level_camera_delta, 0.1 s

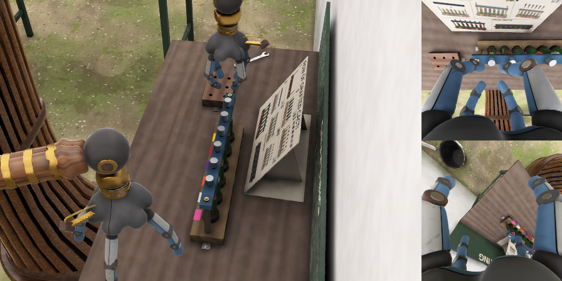R -196 948 644, 0 100 0, 17 0 99, 195, tips 0 -110 179, 109 0 179, 0 109 179, -109 0 179. L 34 1030 1301, 0 100 0, 57 0 -82, 50, tips 0 34 179, 35 0 179, 0 -35 179, -34 0 179. Base. Camera 1328, -1 71 71, 100 2 0

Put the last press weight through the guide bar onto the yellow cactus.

R501500500500500500500 L501490500500500501499t500499500i500500500m500500500r499500500 B500500500
